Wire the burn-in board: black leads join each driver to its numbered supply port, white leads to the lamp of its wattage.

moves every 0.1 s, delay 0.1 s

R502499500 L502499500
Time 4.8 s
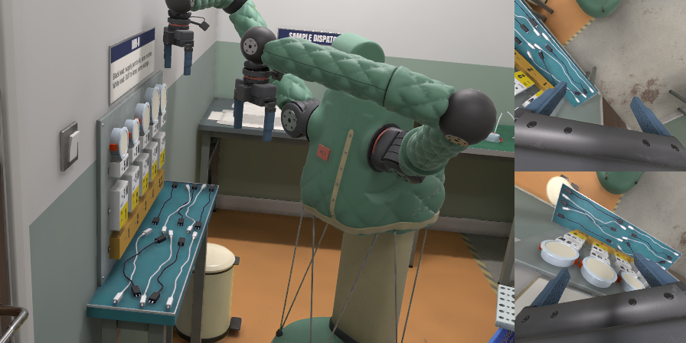C518 R443583728500600500561500420110e482531849 L504598615500600500561500420110e617563562

B499503497
B496510488
B493520475
B490530462
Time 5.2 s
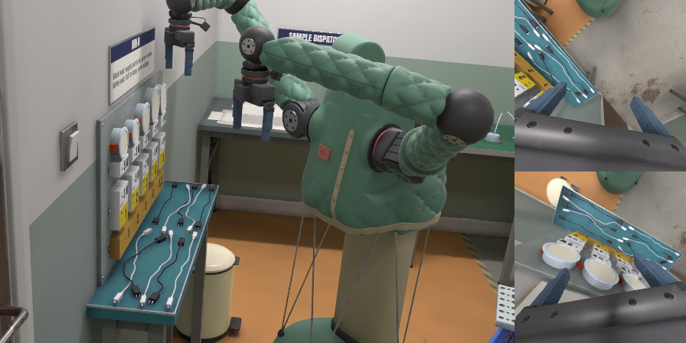C518 R444584731500600500559500419110e485531850 L503598616501600500559500419110e616563561

B487539450
R503497499 B484548440
B482554432
B482559426
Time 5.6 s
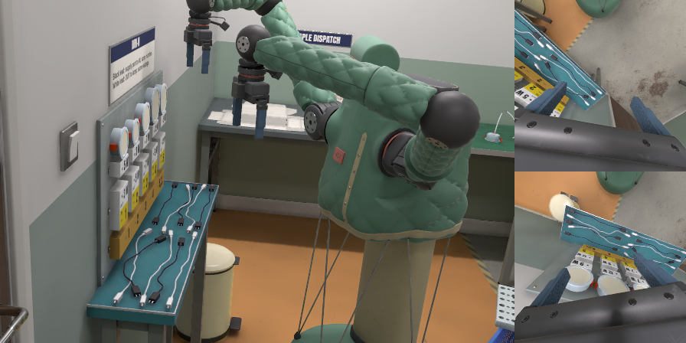C518 R460583744500600500546500411110e514531855 L501597621500600500546500411110e605563551

B481563421
B480565419
B479567417
B480565419
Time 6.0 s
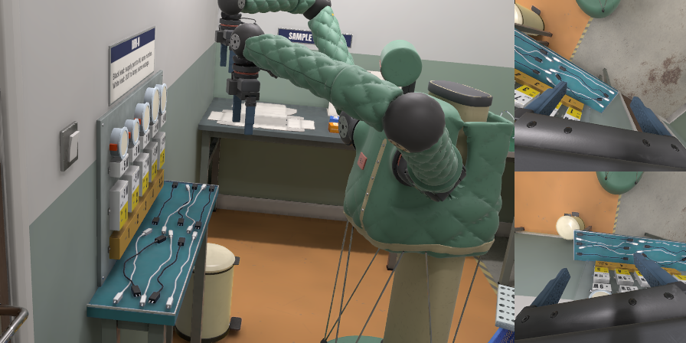C518 R485583759500600500525500403110e561531856 L497598631500600500525500403110e584563539

L502498499 B481560425
B483556431
B485548440
B487540449
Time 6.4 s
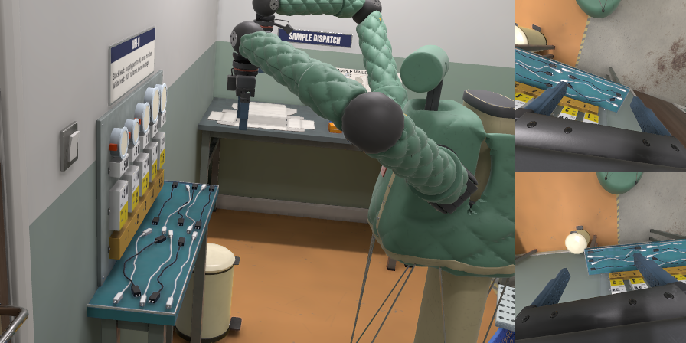C518 R511583767500600500505500400110e607531846 L497597639500600500505500400110e561563532

B490530462
B493520475
B496510487
hold
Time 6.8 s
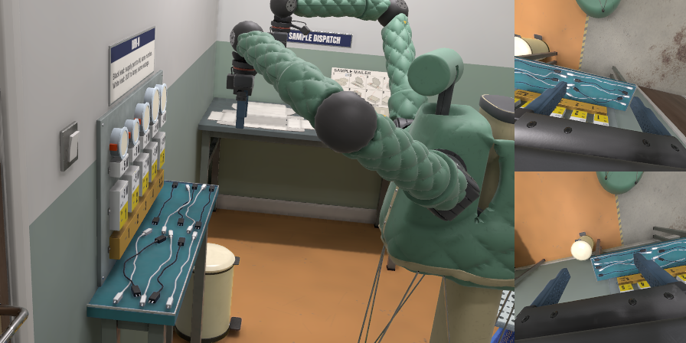C518 R524583769500600500495500400110e630531837 L497598643500600500495500400110e548563530

hold
hold
hold
hold
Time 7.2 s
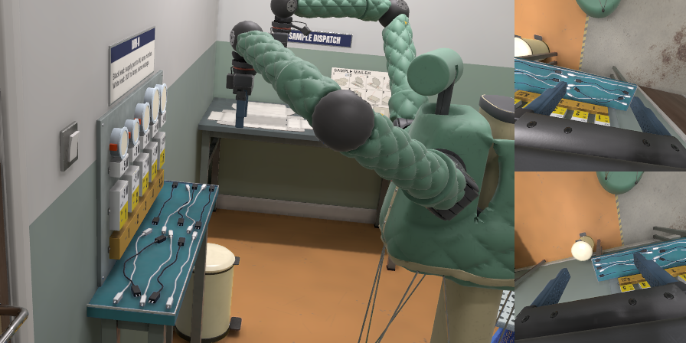C518 R524583770500600500494500400110e632531836 L497598644500600500494500400110e548563530

hold
hold
hold
hold
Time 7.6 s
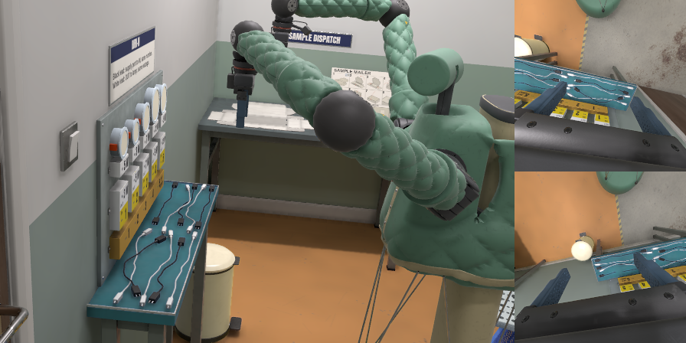C518 R524583770500600500495500400110e632531836 L497597644500600500495500400110e548563530

hold
R502499500
R502499502500500501500
R502499504499501502500
R502500505499501502500
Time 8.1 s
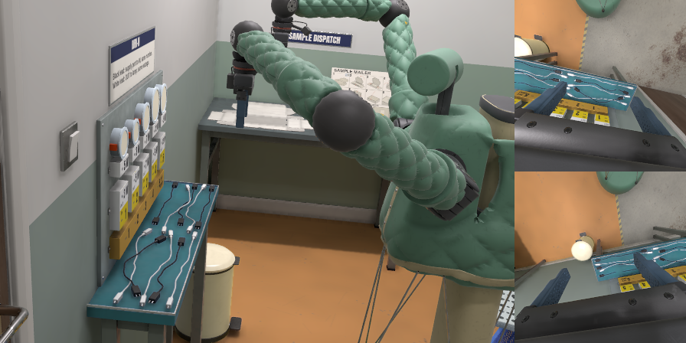C518 R524583770500600500495500400110e633532837 L497597644500600500495500400110e548563530

R502501507499501502500e501503502
R502501508499501503500e503503503
R502501509499501504500e504505505
R502502511498502504500e505508507
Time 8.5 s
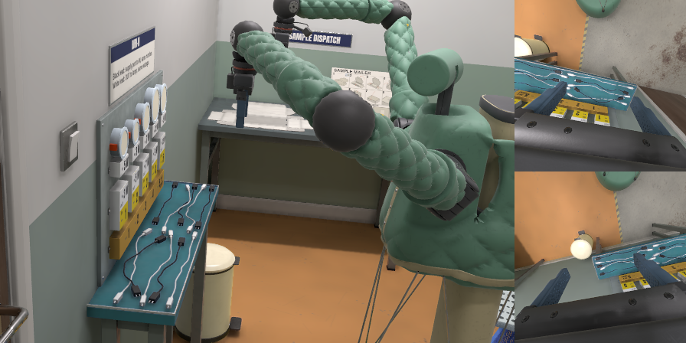C518 R524584773496600498493498400110e636534839 L497598644500600500495500400110e548563530

R502503512498502504500e506510509
R502503513498502504500e506511509
R502504514498502505500e508513511
R502505514497502506500e509515512
